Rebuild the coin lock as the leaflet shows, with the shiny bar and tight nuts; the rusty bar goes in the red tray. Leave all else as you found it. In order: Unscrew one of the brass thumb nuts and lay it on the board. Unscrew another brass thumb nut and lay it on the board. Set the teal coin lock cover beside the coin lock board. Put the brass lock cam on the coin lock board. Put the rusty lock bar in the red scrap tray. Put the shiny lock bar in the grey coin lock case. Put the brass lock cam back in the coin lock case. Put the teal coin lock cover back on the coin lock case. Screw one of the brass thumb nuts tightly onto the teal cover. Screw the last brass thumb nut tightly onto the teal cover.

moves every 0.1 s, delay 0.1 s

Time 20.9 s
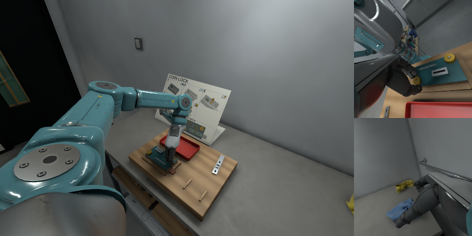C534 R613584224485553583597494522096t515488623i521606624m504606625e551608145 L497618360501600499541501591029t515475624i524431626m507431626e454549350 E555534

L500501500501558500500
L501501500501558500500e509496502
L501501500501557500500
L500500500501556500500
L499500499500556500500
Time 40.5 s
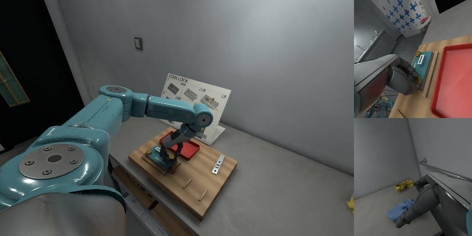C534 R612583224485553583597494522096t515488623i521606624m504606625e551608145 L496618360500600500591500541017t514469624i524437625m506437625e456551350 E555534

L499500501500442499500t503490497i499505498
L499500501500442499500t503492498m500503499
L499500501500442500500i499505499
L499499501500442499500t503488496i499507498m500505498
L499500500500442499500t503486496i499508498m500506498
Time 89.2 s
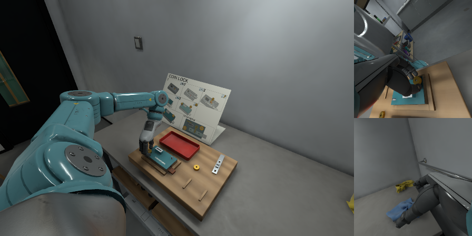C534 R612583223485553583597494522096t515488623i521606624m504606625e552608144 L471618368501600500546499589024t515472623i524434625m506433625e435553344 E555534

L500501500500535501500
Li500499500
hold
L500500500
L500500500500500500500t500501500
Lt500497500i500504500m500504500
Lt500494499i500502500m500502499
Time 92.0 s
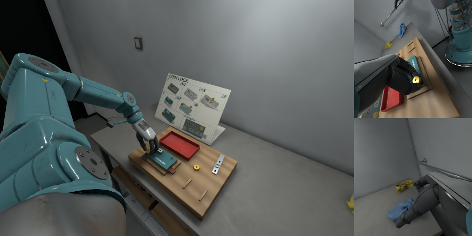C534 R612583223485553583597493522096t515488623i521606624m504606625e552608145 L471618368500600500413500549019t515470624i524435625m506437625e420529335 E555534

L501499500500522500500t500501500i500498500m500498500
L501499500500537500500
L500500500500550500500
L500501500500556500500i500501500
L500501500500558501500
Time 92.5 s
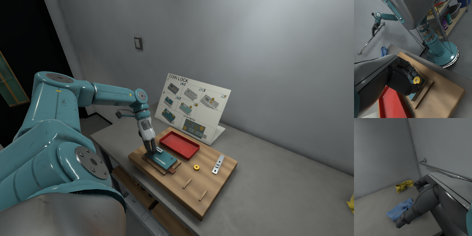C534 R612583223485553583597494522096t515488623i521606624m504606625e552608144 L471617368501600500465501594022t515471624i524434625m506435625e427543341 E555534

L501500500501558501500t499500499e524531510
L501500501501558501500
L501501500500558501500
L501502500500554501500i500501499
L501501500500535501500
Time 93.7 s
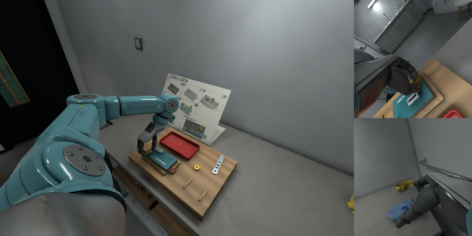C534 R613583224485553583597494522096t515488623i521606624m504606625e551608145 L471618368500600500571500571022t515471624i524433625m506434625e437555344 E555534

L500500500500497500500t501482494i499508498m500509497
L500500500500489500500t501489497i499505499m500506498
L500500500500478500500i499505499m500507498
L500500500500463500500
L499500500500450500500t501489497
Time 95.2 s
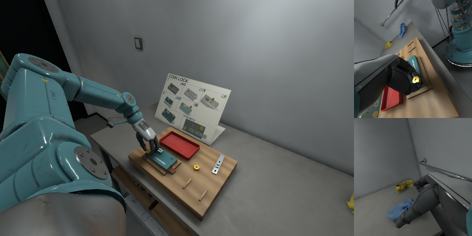C534 R612583223485553583597493522096t515488623i521606624m504606625e552608145 L471618368500600500412500547017t516468623i523436625m506437624e420529335 E555534

Lt500487496i499505499m500506498
Lt500493498i500503499m500503499
L501500500500501500500t500499500i499500500m500501500
L501499500500507500500t500501500i500499500m500499500
L501499500500516500500t500501500i500498500m500498500
L501499500500529500500
L501500500500544500500
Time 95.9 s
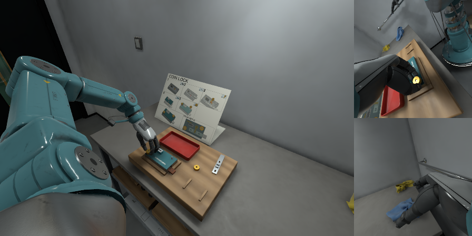C534 R612583224485553583597493522096t515488623i521606624m504606625e552608145 L471617368500600500421500561021t516471624i524434625m506435625e422533337 E555534

L501501500500554500500i500501500
L500501501500557501500
L500500500501558501500t500499499
L501500500501558501500
L501500500500558501500
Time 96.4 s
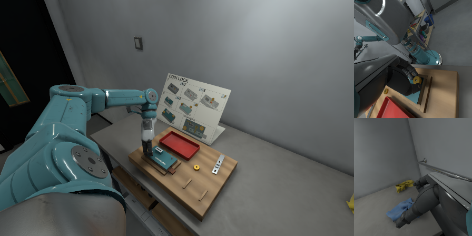C534 R612583223484553583597494522096t515488623i521606624m504606625e552608145 L471617368501600500506500600022t516471624i524434625m506435625e433552343 E555534

L501501500500558501500t499499500
L501501500500546501500i500501500
L501501500500523500500
L500501500500506500500
Li499502499
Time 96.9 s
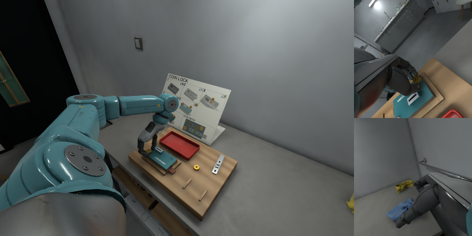C534 R612583224485553583597493522096t515488623i521606624m504606625e552608145 L472618368501600500571500571021t515470623i524434625m506434625e437555344 E555534

Lt501500500
L500500500i500502499
Li500503500
Lt500502501i500498501
Lt500495499i500501500m501503499
Lt500491498i500503499m501505499
L500500500500499500500t500489497i500505498m500505498
L499500500500493500500t501490497i499505499m500505498
L499500500500484500500t501488497i499506499m500506498
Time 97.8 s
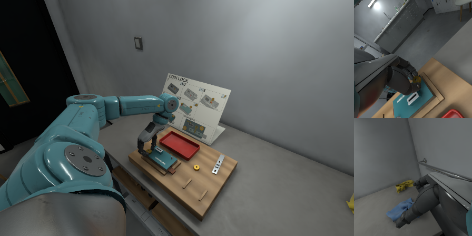C534 R612583223484553583597494522096t515488623i521606624m504606625e552608145 L471618368500600500568500574018t516468623i524435625m506436624e437555344 E555534

L499500500500471500500m500506498
L499500500500456500500
L499500500500447500500
L499500500500443500500t502486496i499506499m499507498
L500500500500442500500t503484495i499507498m499508497
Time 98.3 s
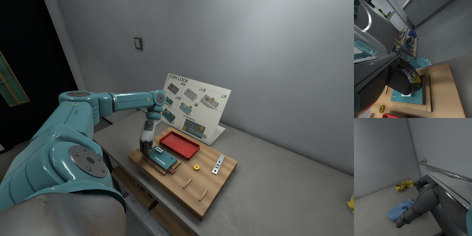C534 R612583223484553583597494522096t515488623i521606624m504606625e552608145 L471618368500600500496500600017t515468624i524436625m506436624e431550342 E555534

L500500500500442500500t503482494m500509497
L500500499500443500500m500508497e478457486
L500499499500443499500t503481493i499508497m500508497
L499499499500455499500
L499500499500477500500
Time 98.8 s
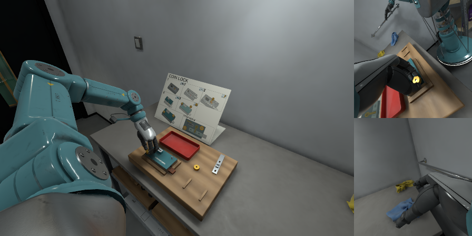C534 R612583223484553583597494522096t515488623i521606624m504606625e552608145 L471617368500600500415500552016t516468624i524436625m506437625e421529335 E555534

hold
Lt502484495i498507498m500507497
L501500500500500499500t502487497i498505499m500506498
hold
Lt502487496
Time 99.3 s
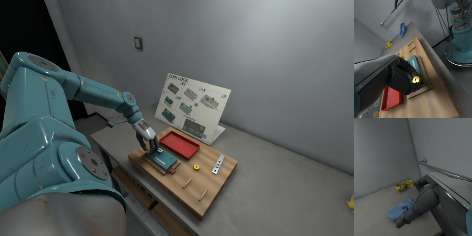C534 R612583223485553583597493522096t515488623i521606624m504606625e552608145 L471617368500600500412500547017t516469624i523436625m506437625e420528335 E555534

L500500500t501489497i499505499m500505499
L500500500500501500500t500496499i500502500m500502500
L501500499500504500500t500501500i500499500m500500499
L501500500500511500500t500501500m500499500
L501499500500522500500t500501500i500498500m500498500
L501499500500537500500t500501500i500498500m500498500
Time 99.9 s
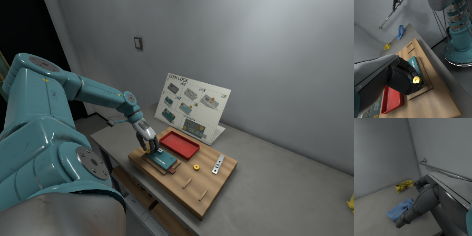C534 R612583223485553583597493522096t515488623i521606624m504606625e552607145 L471617368500600500418500557021t516471624i524434625m506436625e422531336 E555534

L500500500500550500500
L500501501500556501500i500501500
L500501501500558501500t500500499
L501500500501558501500
L501500500501558501500t500501500m500499500
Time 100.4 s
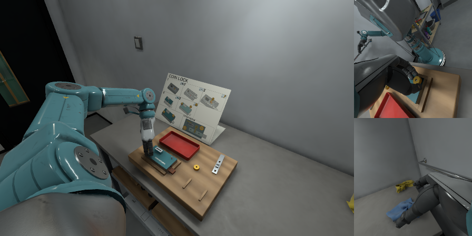C534 R612583223484553583597494522096t515488623i521606624m504606625e552607144 L471617368501600500496500600023t516472624i524434625m506435625e432551343 E555534

L501501500501558501500e517513506
L501501500500554501500
L501500500500534501500
L500500500500513500500
L500501501500502500500i500501499
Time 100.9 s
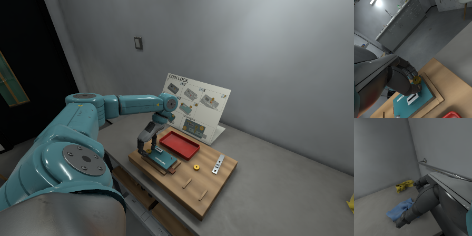C534 R612583223485553583597493522096t515488623i521606624m504606625e552608145 L471617368500600500571500571024t516473624i524433625m506434625e436554344 E555534

hold
L500500500
Lt499499500i500499500m500501500
Lt499495499i500501500m500502500
L500500500500499500500t500488497i499505499m500505498
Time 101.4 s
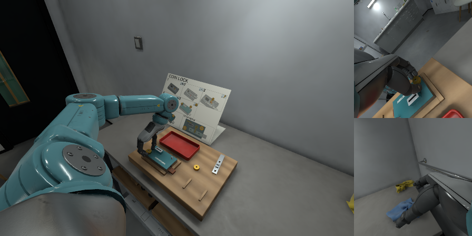C534 R612583223484553583597494522096t515488623i521606624m504606625e552608145 L471617368500600500571500571023t515472624i524433625m506434625e437554344 E555534

Lt501482494i499508498m500508497
L500500500500493500500t502483495i499508498m500508497
L500500500500484500500t502484495i499509498m500509497
L499500500500471500500t502484495
L499500500500456500500m499509497
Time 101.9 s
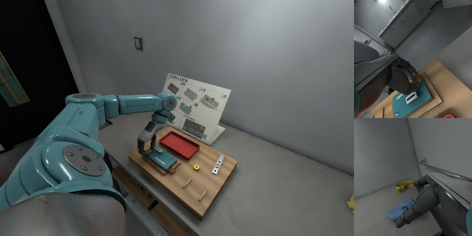C534 R612583223484553583597494522096t515488623i521606624m504606625e552608145 L471618368500600500553500585017t515468623i524436625m507436624e436554344 E555534

L499500500500446500500t502483494
L499500500500443500500
L500500500500443500500
L500500499500443499500
L500500499500443499500
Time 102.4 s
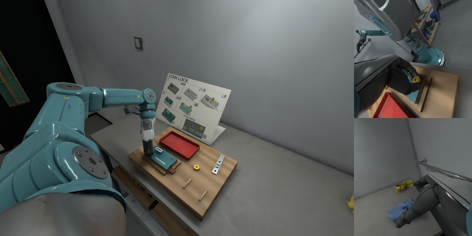C534 R612583223485553583597493522096t515488623i521606624m504606625e552608144 L471618368500600500456500590017t516468623i524436625m506437624e426541340 E555534

L500500499500443499500
L500500500500455500500
L500500500500477500500
hold
L501500500500500499500
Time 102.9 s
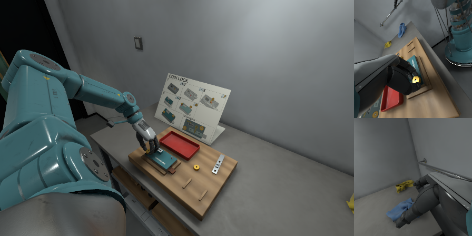C534 R612583223484553583597494522096t515488623i521606624m504606625e552608145 L470618368499600500412500547017t515468623i524436625m506437624e421527335 E555534

hold
hold
L501500500500501500500t501487496i499506498m500505498
L501500500500503500500t500495499i500502500m500502500
L501499500500511500500t500501500i500499500m500499500
L501499500500522500500t500501500i500499500m500499500
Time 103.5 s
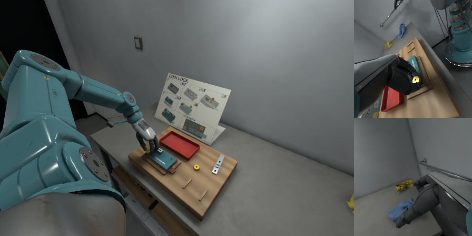C534 R612583223485553583597493522096t515488623i521606624m504606625e552608145 L471617368500600500413500550018t516469624i524436625m506436625e422528336 E555534

L501500500500538500500t500501500i500498500m500498500
L501500500500550500500
L500501501500556500500i500499500m500499500
L500501501500558501500t499499499i500501500
L500500500501558501500t499499499e523533510
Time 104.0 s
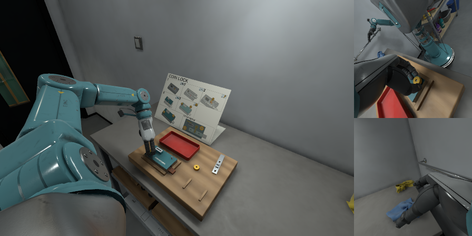C534 R612583223484553583597494522096t515488623i521606624m504606625e552608144 L471617368501600500475501597022t516471624i524434625m506434625e429548342 E555534

L501500500501558501500t499499499
L501500500500559501500
L501501500500555501500
L501501500500535501500
L500500500
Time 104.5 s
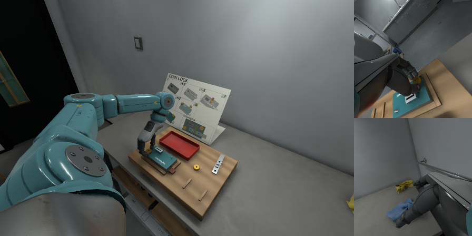C534 R612583223485553583597494522096t515488623i521606624m504606625e552607144 L471617368501600500567500574021t515470623i524434625m506434625e436555344 E555534

hold
L500500501500500500500
L500500500t500500501
Lt500499501i499500500m501499500
Lt501497499i499503499m500502499
L500500500500499500500t501489497i499507498m500506498
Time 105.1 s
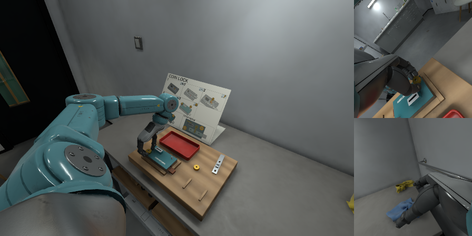C534 R612583223485553583597493522096t515488623i521606624m504606625e552608144 L471617368500600500571500571021t515470624i524434625m506434625e436555344 E555534

Lt502483494i499510497m500509497
L500500500500494500500
L500500501500485500500t501484495i498510498m500508498
L499500501500471500500
L499500500500456500500t502484495
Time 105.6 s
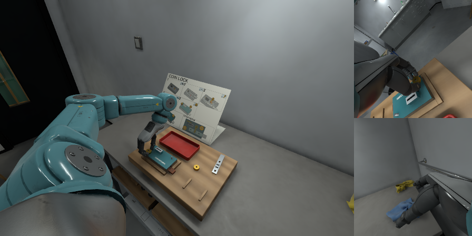C534 R612583223484553583597494522096t515488623i521606624m504606625e552608145 L471617368500600500553500585017t514468623i524436625m506436625e436555344 E555534

L499500500500446500500i499509497m499508497
L500500500500443500500
L500500500500443500500
L500500500500443500500
L500500500500442500500
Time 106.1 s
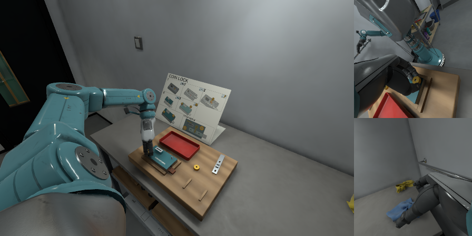C534 R612583223484553583597493522096t515488623i521606624m504606625e552608144 L471618368499600500456500590016t514468623i524437625m506437624e426542340 E555534

L500500499500442499500
L500500500501455499500e487465486
L500500500500477500500
hold
hold
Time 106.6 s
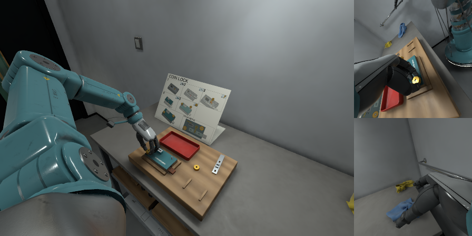C534 R612583223485553583597493522096t515488623i521606624m504606625e552608145 L471618368499600499411500546016t514468623i524437625m506437624e421527335 E555534

Lt504483494
L500500500t503487496i498506498m500505498
L500500500501501499500t501496499i499502499m500502499
L500499500501503499500t500501500i500499500m500499500
L501499500500511500500t500501500m500499500
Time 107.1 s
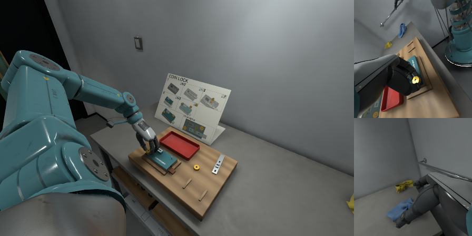C534 R612583223484553583597494522096t515488623i521606624m504606625e552608145 L470618368500600500413500548019t514470623i524436625m505436625e421527335 E555534

L501499500500522500500t500502500i500499500m500498500
L501500500500538500500i500499500
L501500501500550500500
L500501501500556501500
L500501500500557501500
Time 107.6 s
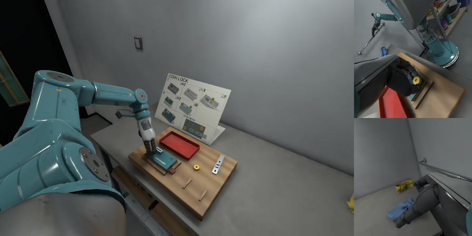C534 R612583223484553583597494522096t515488623i521606624m504606625e552608144 L471617368501600500465500594022t514472623i524434625m506434625e427543341 E555534

L500500500500557501500
L501500500501558501500
L502500500501558501500
L501501500500554501500t500501500i500499500m500499500e512508504
L501501500500535501500m501499500
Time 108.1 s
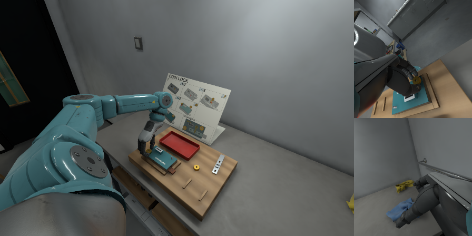C534 R612583223485553583597494522096t515488623i521606624m504606625e552608145 L471618368500600500562500579023t514472623i524434625m505434625e436555344 E555534

hold
L500500500500502500500
L500500500
L500500500500500500500
Lt501498501i500504500m500503500
hold
L500500500500499500500t501500501i499501501m500500501
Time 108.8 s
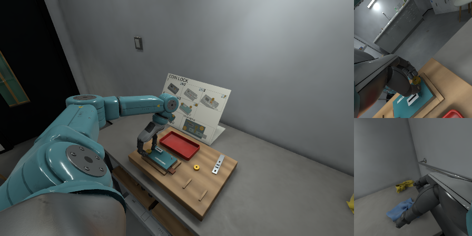C534 R612583223484553583597494522096t515488623i521606624m504606625e552608145 L471618368500600500571500571022t514472624i524435625m506434625e437555344 E555534

Lt501498500i499500500m500501500
L500500500500493500500t501492497i499503498m500503498
L500500500500484500500t501489497i499505498m500505498
L500500500500471500500t501492498i499504499
L500499500500456500500t501492498
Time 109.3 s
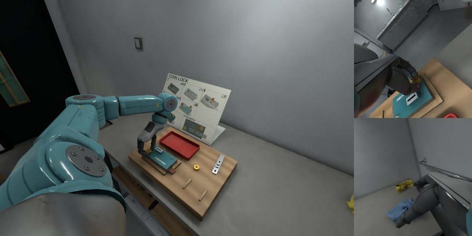C534 R612583223484553583597494522096t515488623i521606624m504606625e552608145 L471618368500600500558500581019t515469623i524436625m507435625e436555344 E555534

L499499500500446500500t501491498i499506499m499506499
L499500500500443500500t501489497i499507498m499506498
L499500500500443500500t501487496i499508498m500507498
L500499500500443499500t501485495m500507497
L500499500500443499500
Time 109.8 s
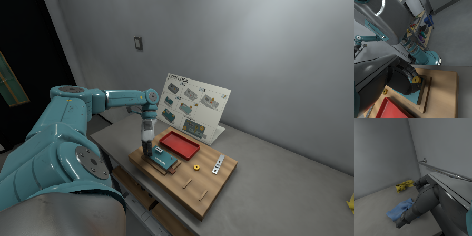C534 R612583223484553583597493522096t515488623i521606624m504606625e552608145 L471618368500600500465500594017t516469624i523436625m506437625e426541340 E555534

L500499500500443500500t500484495i499509497m500507497e483452484
L499499500500455500500
L499498500500477499500
L500497500
L500495500t500487496i499507498m499506498
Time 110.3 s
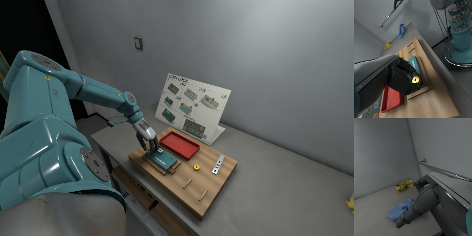C534 R612583224485553583597493522096t515488623i521606624m504606625e551608145 L471617368500600500412500547017t515469624i524437625m507437625e421527335 E555534

L500494499t500490497i499505499m500505499
L500494499
L500496500500500500500
hold
hold
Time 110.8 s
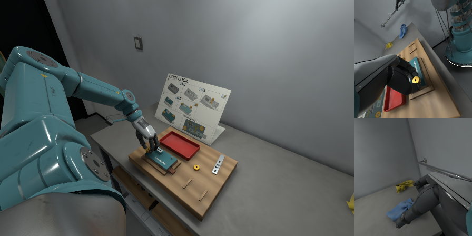C534 R612583224484553583597494522096t515488623i521606624m504606625e551608145 L471615368500600500412500547018t515469624i524436625m507436625e421525335 E555534

Lt500491498
Lt500492498m499505498
L500499500500499500500t500491498
L498495501500495500500t501489497
L496492503500489500500t501488497i499506499m500506498
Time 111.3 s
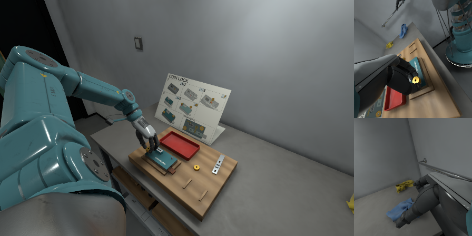C534 R612583224484553583597494522096t515488623i521606624m504606625e551608145 L470614368500600500410500545018t515469624i524437625m506437625e421524334 E555534

L492494506500481500500
L490498508500474500500
L488500510500470500500i499507498
L488500510500469500500t501487496m500507497
L488499510500468500500t501485495i499508497m500508497
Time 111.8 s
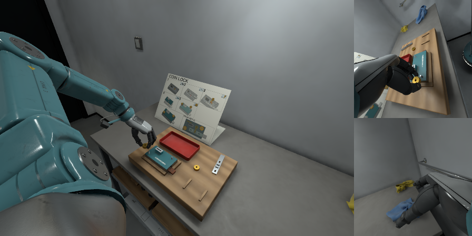C534 R612583224485553583597493522096t515488623i521606624m504606625e551608145 L465613373500600500400500500017t515469624i524437626m506437625e418517329 E555534

L488500510500468500500t501483495i498509497
L488501509501470500500
L489504508501472500500
L492514506500480500500
L495525504500488500500
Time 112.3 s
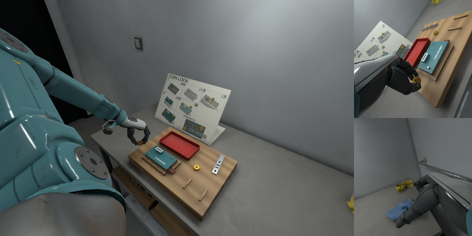C534 R612583224484553583597493522096t515488623i521606624m504606625e551608145 L460615377500600500413500451017t515469624i524437625m506437625e415514325 E555534

L498528502t501486496i499507498
L500523501t500488496m500506497
L501515500500500500500i499506498m500506498
L500510500
hold
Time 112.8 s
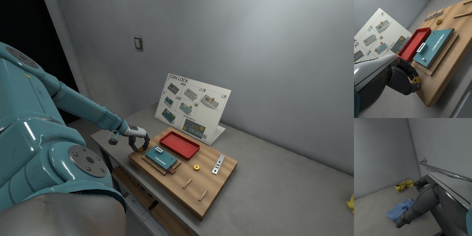C534 R612583224484553583597494522096t515488623i521606624m504606625e551608145 L459626378500600500415500447017t515469624i524437625m507437625e414523328 E555534

hold
hold
Lt500494499i500503499m500503499
L500500500500499500500t500501500i500501500m500501500
Li500499500m500499500
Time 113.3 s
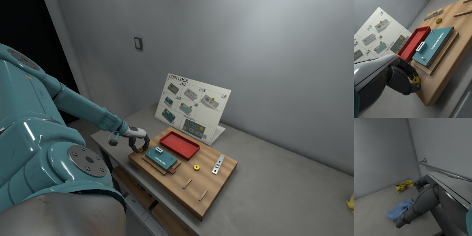C534 R612583224485553583597493522096t515488623i521606624m504606625e552608145 L459626378500600500415500447019t515470624i524437625m507436625e414523328 E555534

L500498499500500500500t500501500i500498500m500498500
L500489499500501500500t500501500i500497500m500497500
L501478500500502500500t500502500i500497500m500497500
L501470500500507500500t500504500i500496500m500495500e503478493
L504469499500515500500t500504500m500497500e504481494
